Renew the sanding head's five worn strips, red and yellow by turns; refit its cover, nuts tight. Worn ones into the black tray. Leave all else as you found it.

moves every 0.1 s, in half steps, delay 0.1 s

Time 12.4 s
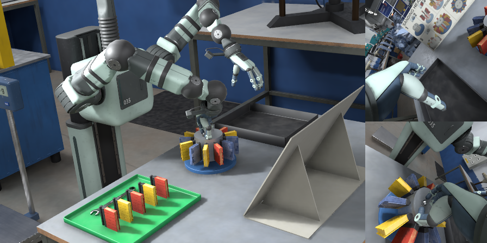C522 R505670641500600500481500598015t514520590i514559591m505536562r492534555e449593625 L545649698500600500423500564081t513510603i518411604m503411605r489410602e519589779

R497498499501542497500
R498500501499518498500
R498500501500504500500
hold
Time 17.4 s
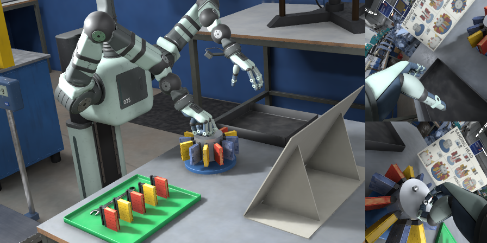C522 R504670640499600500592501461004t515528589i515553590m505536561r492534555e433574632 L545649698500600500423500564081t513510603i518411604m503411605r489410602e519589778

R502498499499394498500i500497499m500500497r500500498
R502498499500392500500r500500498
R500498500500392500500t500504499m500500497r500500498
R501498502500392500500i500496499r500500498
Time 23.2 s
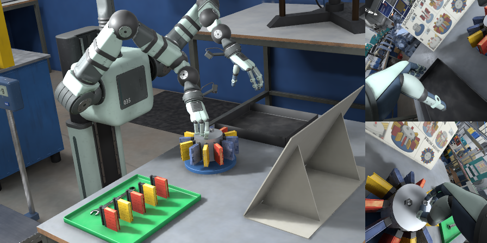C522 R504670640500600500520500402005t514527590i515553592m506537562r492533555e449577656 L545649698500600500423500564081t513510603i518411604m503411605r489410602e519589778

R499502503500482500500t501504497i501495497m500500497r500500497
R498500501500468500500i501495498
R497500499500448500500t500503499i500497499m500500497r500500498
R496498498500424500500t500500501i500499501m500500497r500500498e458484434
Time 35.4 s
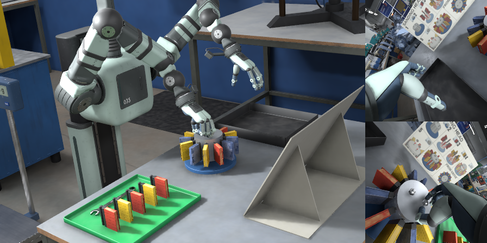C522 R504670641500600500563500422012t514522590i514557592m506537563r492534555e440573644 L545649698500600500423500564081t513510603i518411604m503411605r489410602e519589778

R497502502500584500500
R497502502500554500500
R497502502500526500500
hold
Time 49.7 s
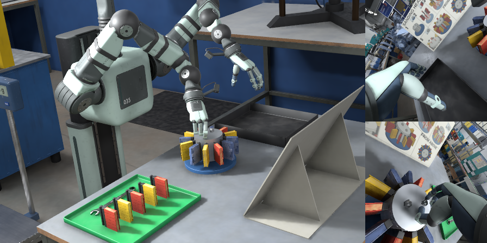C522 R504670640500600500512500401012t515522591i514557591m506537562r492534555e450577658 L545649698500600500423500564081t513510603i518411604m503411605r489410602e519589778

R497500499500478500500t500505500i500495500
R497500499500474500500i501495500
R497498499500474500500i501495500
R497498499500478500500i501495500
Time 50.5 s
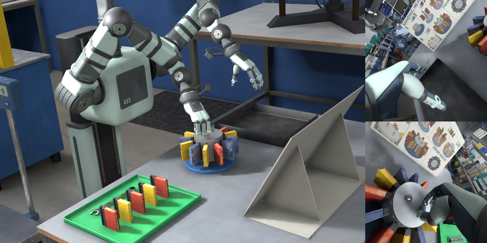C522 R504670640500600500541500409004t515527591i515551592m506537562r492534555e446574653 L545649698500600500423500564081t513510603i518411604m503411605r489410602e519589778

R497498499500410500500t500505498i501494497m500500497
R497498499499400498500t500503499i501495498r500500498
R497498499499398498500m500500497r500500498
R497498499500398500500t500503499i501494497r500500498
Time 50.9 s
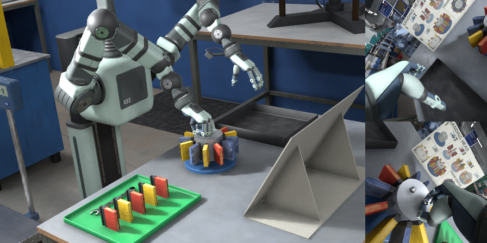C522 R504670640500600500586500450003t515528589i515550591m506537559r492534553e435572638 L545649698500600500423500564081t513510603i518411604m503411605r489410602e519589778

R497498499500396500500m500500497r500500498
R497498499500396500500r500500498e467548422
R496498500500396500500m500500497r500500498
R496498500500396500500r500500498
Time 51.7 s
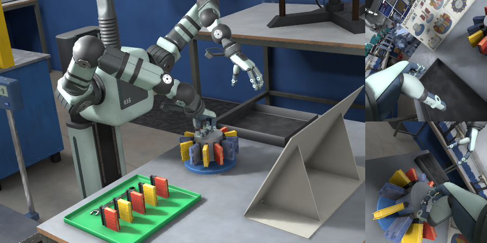C522 R505670640501600499554500584003t514528589i515550591m506537553r492535548e430586615 L545649698500600500423500564081t513510603i518411604m503411605r489410602e519589779

R496498500498398501500
R494498499498406504500t501503499
R494498499499416503500
R494498499498434501500
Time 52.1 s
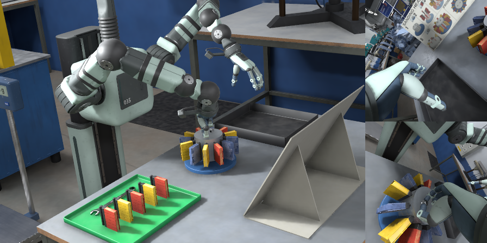C522 R505670641501600500483500598003t514528589i515550591m506538552r492536547e445591622 L545649698500600500423500564081t513510603i518411604m503411605r489410602e519589778

R494500499498452501500
R494498499500472500500
R496498498500490500500t501505499i502492497
Rt501505498
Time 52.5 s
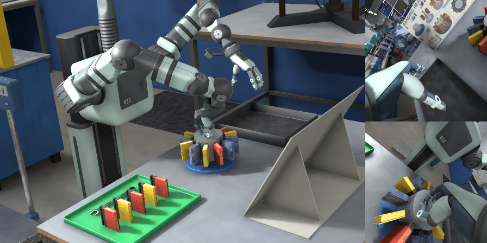C522 R504670641501600500447500585003t515528590i515549591m506538552r492536547e452594628 L545649698500600500423500564081t513510603i518411604m503411605r489410602e519589778

hold
Rt501504498i501493496
Rt501502499i500497498
Rt500499500i499500500
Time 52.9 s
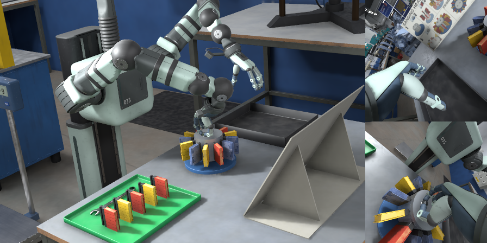C522 R504670641501600500446500584003t514528590i517549592m506538552r492536547e453594628 L545649698500600500423500564081t513510603i518411604m503411605r489410602e519589778

R496500498500518500500i499501500
R496500498500542500500t500499500i500501500
R496498498500568500500t500499500
R499498498502590499500t500498500i500502499
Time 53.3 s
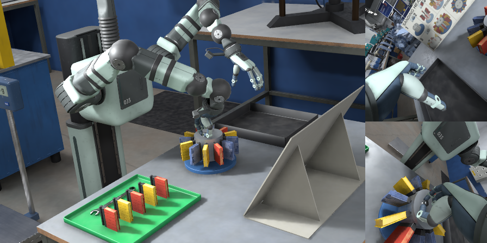C522 R504670641500600500459500591005t514527590i516551592m506538552r492536547e450593626 L545649698500600500423500564081t513510603i518411604m503411605r489410602e519589778

R499498498502602499500t500494501i500506499m500500502r500499501e425482446
R498498497502606499500t500496500i499507499m500499505r500499504
R496498498502606499500t500498500i498505500m500498506r500498505
R497498499502606499500i499501500m500499506r500499505
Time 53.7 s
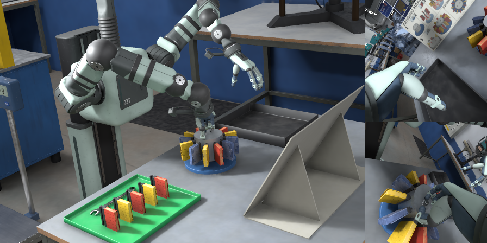C522 R504670640500600500529500596012t514522590i516556591m506537555r492535549e435589616 L545649698500600500423500564081t513510603i518411604m503411605r489410602e519589778

R497498499502604499500m500500505r500499504
R497500499502604499500i500499500r500500503
R497500499500606500500
R498498501500606500500
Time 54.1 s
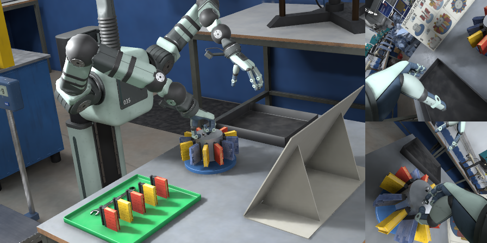C522 R504670640500600500588500547012t514522590i515557591m506536561r492534554e424583615 L544649698500600500423500564081t513510603i518411604m503411605r489410602e519589778

R498498501501586497500
R498498501501558497500e523482540
R497498499500530500500
R499498498500512500500
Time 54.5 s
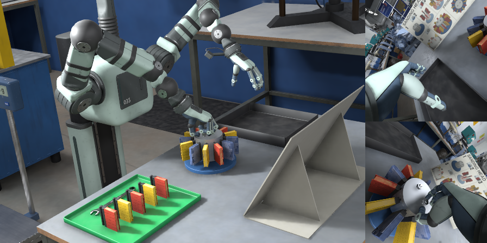C522 R504670640500600500599500486012t514522590i514557591m506536562r492534555e427576625 L545649698500600500423500564081t513510603i518411604m503411605r489410602e519589778

hold
hold
hold
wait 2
R497500502
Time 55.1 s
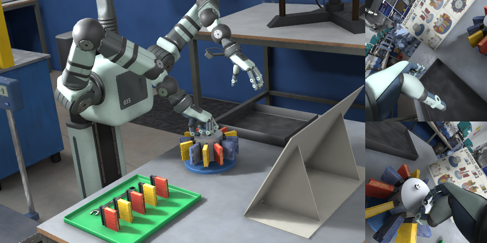C522 R504670640500600500598500481012t514522590i514557591m506536562r492534555e428576626 L545649698500600500423500564081t513510603i518411604m503411605r489410602e519589778

hold
hold
R500498500500480500500
R501498502500462500500t500504500i500496500
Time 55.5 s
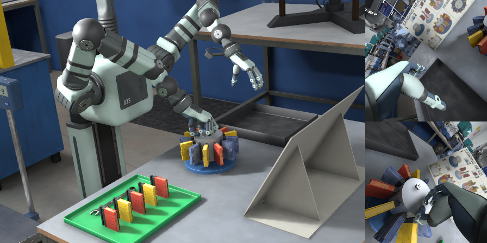C522 R504670640500600500598500483012t514522590i514557591m506536562r492534555e428576626 L545649698500600500423500564081t513510603i518411604m503411605r489410602e519589778

R500500500500462500500i500495500
R499500498500468500500
R497498499500482500500t501502500i501495500
R497498499500492500500i501495500
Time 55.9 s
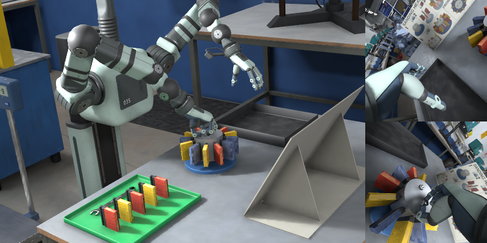C522 R504670640500600500600500509006t514526590i515552591m506536562r492534555e425579620 L545649697500600500423500564081t513510603i518411604m503411605r489410602e519589778

R498498501500492500500t500502500i500495500
R498500501500486500500t500502500i500501500
R497500499500468500500t500499500i500499499
R497500499500446500500t500501499i501496498m500500499r500500499
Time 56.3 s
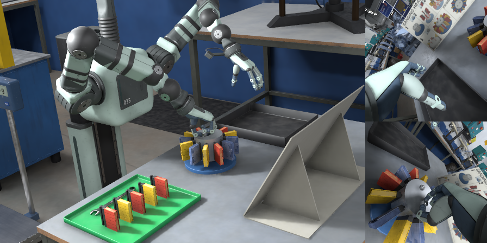C522 R504670640500600500598500518004t515527591i515551592m506536562r492534555e425580619 L545649698500600500423500564081t513510603i518411604m503411605r489410602e519589778

R498500501500420500500t500504498i501493497m500500497r500500497
R498498501500402500500t500505497i501493496
R498498501499394498500t500506498i501492497m500500497
R498498501499392498500t501505498m500500497r500500498
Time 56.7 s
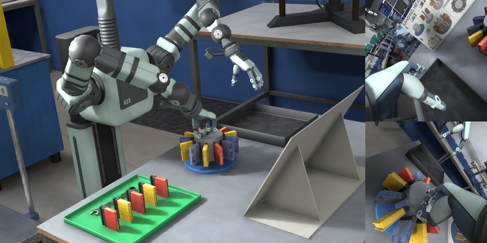C522 R505670640500600500569500572003t515528590i515549591m506536559r492534552e426585614 L545649698500600500423500564081t513510603i518411604m503411605r489410602e519589778

R498498501497390499500r500500498
R498498501498390501500t501505498m500500497r500500498
R497500502498392501500r500500498
R497500502500394500500
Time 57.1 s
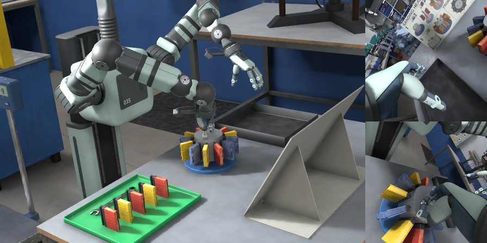C522 R505670641500600500495500600002t515528590i515549592m506537556r492534550e441590619 L545649698500600500423500564081t513510603i518411604m503411605r489410602e519589778

R497500502498406501500m500501498r500501498
R496500500498422501500
R496498500498440501500
R497498499500458500500
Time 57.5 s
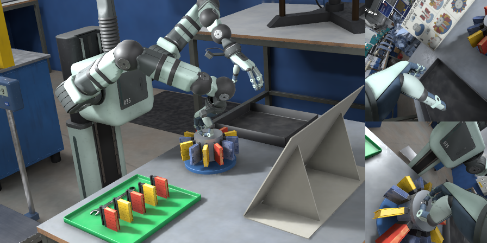C522 R504670641500600500435500576003t515528590i515549592m506537553r492535548e454595630 L545649698500600500423500564081t513510603i518411604m503411605r489410602e519589778

R498496501500478500500m500500499r500501499
R497494499
R497490499
R497486499500500500500
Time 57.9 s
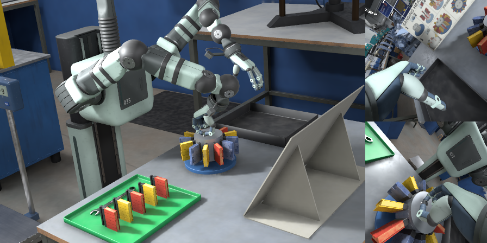C522 R504669641500600500425500566003t515528590i515549592m506538553r492536547e457596634 L545649698500600500423500564081t513510603i518411604m503411605r489410602e519589778

R497482499
R496480500
R496478500
R496478500
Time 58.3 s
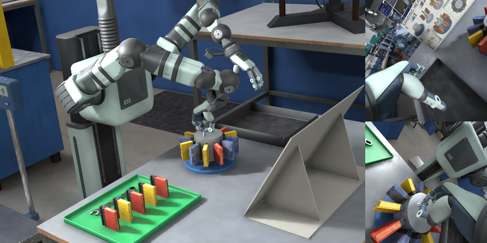C522 R504665641500600500425500566003t515527590i515548592m506538552r492536547e456594634 L545649698500600500423500564081t513510603i518411604m503411605r489410602e519589778

R498486501
hold
hold
hold
Ri501494496r499499502
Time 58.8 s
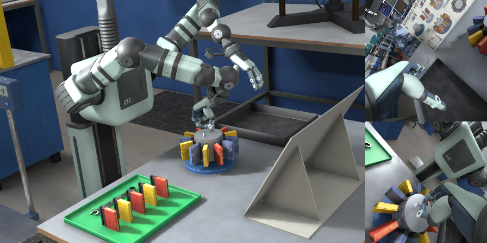C522 R505663641500600500425500566003t515527590i515548592m506538552r492536547e456594633 L545649698500600500423500564081t513510603i518411604m503411605r489410602e519589778

hold
hold
Rr500499501
hold
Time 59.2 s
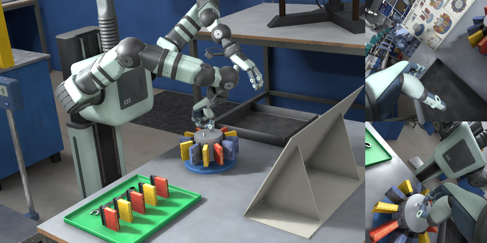C522 R505663641500600500425500566003t515527590i515548591m506538552r491535549e455594634 L545649698500600500423500564081t513510603i518411604m503411605r489410602e519589778

Rr501499501
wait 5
R496498498
hold
hold
hold
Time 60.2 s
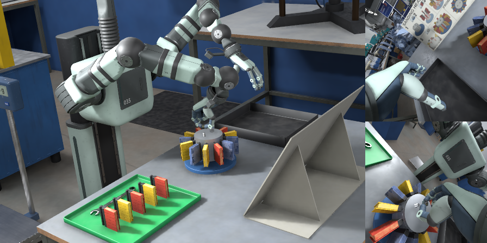C522 R504663641500600500425500566003t515527590i515548591m506538552r492534550e455594633 L545649698500600500423500564081t513510603i518411604m503411605r489410602e519589778

R478498488500506500500r500498502
R455500474500514500500
R430500457500522500500r500498502
R415502445502526499500r500498502
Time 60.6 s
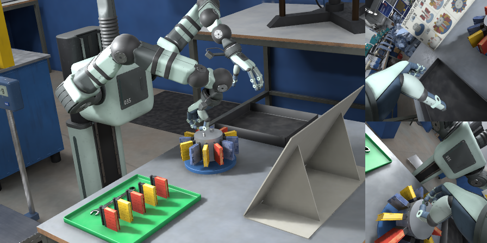C522 R499663637500600500429500571003t515527590i515548591m506538552r492532552e452590632 L545649698500600500423500564081t513510603i518411604m503411605r489410602e519589778

R411516443502528499500r500498502
R418536450500526500500r500498502
R440564462500520500500e486498485
R462588474500514500500e513522482
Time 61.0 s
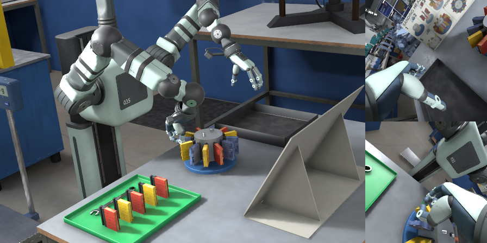C522 R481669626501600500445500584003t515527590i515548591m506538552r492529554e440582628 L544649698500600500423500564081t513510603i518411604m503411605r489410602e519589778

R476604485498508501500e535542485
R486604493
R493582497
R497554499
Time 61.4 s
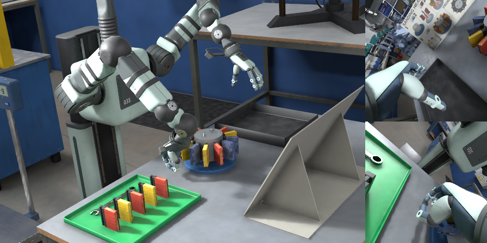C522 R476690623500600500449500586003t515527590i515548591m506538552r492529555e446589624 L545649698500600500423500564081t513510603i518411604m503411605r489410602e519589778

R497530499
R497516499
hold
R498502501500502500500r500499502
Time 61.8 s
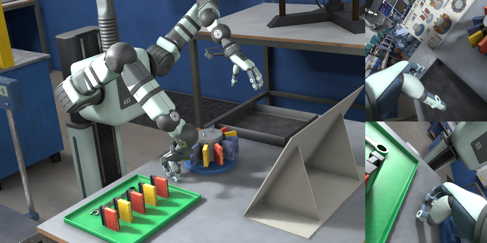C522 R476696623500600500449500586003t515527590i515548591m506538552r492529555e449594623 L545649698500600500423500564081t513510603i518411604m503411605r489410602e519589778

hold
hold
hold
Li499500500m500506500r500501500
Li498500500m500528495r500517501
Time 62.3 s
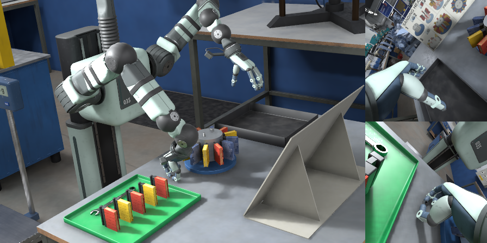C522 R476696623500600500450500586003t515527590i516548590m506538552r492528556e449595623 L545649698500600500423500564081t513510603i518411604m503411605r489410602e519589778

Li496500500m501547477r501544490
Li496500500m502542464r502552464
Lm503522467r502535457
Lr501512467
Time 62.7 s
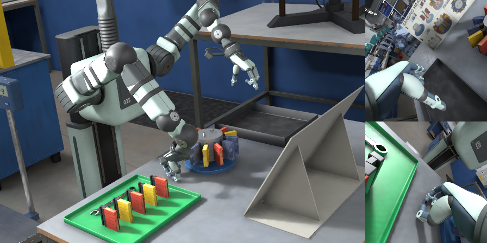C522 R476696623500600500450500586003t515527590i516548590m506538552r492528556e449595623 L545649698500600500423500564062t513510603i513411604m505460576r491462579e519589778

Lm500502494
Lm500501496r500500494
Rt501504498i501496498 L496498498500504500500t500498501i500502501
Rt500501500i500499500 L491500489500522500500t500495501i500505501
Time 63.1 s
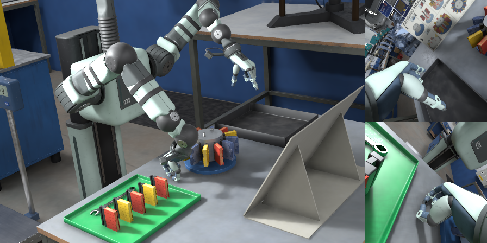C522 R476696623500600500450500586003t515527590i516548590m506538552r492528556e449595623 L545649698500600500423500564060t513511603i513412604m505464564r491467556e519589778

Rt500499500i500501500 L484502479500544500500t500492501i500508498m500500499
L473504465500572500500t500491497i500510493
Rt500499500i500501500 L465504453500596500500t500490494i500510489
Rt500499500i500501500 L462504448500606500500t500493494i500509489
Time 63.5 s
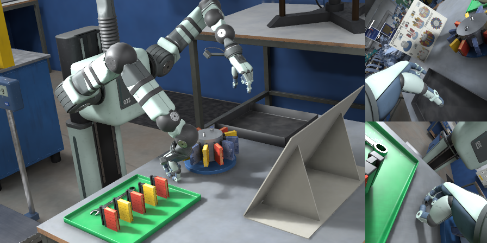C522 R476696623500600500450500586005t515526590i516549590m506538552r492528556e449595623 L540650692500600500455500589046t512502603i513425601m505463563r491467555e521593781

R497500499t500496501i499503501 L462504448501608502500i500509493
R497484499t499493502i498509501m500499503r500502500 L462504448501608502500i500509497
R497462499t499492502i498511501m500499505r500503500 L461504447501608502500t499505490i501509499
R497436502t499497500i499506501m500500505r500504500 L459504448498608501500t499500489i501505500
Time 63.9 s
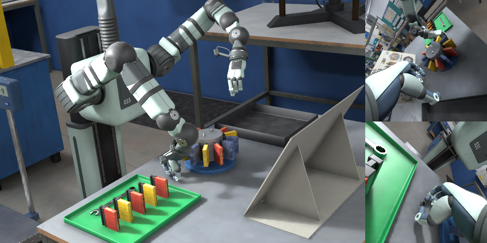C522 R476694623500600500450500586013t514520591i515555591m506537554r492529556e449594623 L533651681500600501533499594031t513493602i513437592m505463563r491467555e525593772

R496416500t500502499i500501500m499500505 L460504449498608501500t500495491i501505500
R496400500500502500500i500499500m499500505r500502499 L460504449500608500500t501492494
R494390499502508499500r500502499 L460506449501608502500t501490497
R491382494502522499500 L459506448501608502500t501490499
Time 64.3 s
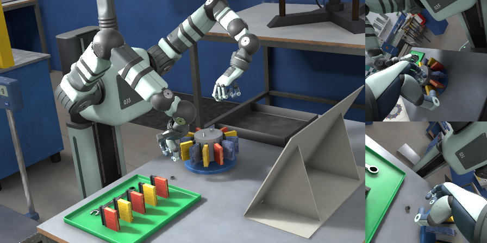C522 R476675623500600500451501587014t514520590i514558591m505536561r492533556e441584626 L525652670501600500591499541023t513488591i514443592m505463563r491467555e526587746

R489380486500542500500m500500501 L460506449500608500500t500497500i500502500
R483394477500570500500 L459508450500606500500t500499499i501504498m500500498r500500499
R480412472503594501500 L459510450501606502500t500501500i499500500m500500499r500499500
R478442469503604501500e374502467 L460514449501606502500t500497500i499498500m500500501r500500501e429538386
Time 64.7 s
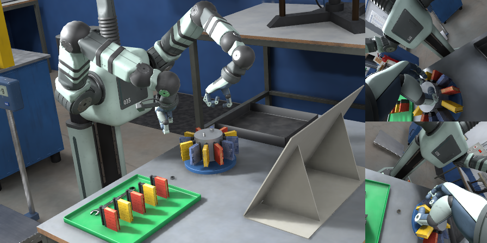C522 R474652619501600499489501599013t514521590i514558591m505536562r492534555e420576621 L517654658500600500593500463015t514482590i515445591m505463562r491466555e513585715

R480466468502606499500 L465518453500604500500t500499500i500499500m500500501r500500501e442550406
R481484470500608500500 L473530465500584500500t500496499i500504499m500500499r500500499e459550432
R484492472503604501500 L482540479500558500500t501498500i500500501m499500500r501500500e473544451
R490496480502580499500e419534481 L492530491498530501500t500497500i500501500m499500500r500500499e487530473
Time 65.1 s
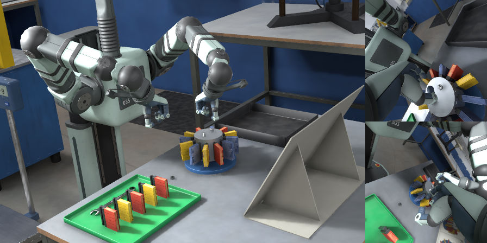C522 R470645612500600500564500577013t514521590i514558591m505536562r492534555e394576618 L510659649500600501548501412012t514479590i515446591m505464562r491466555e500594695

R491498487500556500500e433560458 L497514499t501499500i500498500m500500501r500500501e498516489
R490500488498546501500e450564459 L499508503i500498500
R490500488498544501500e463552469 L499506503
R489498486500550500500e470546476 L499504503
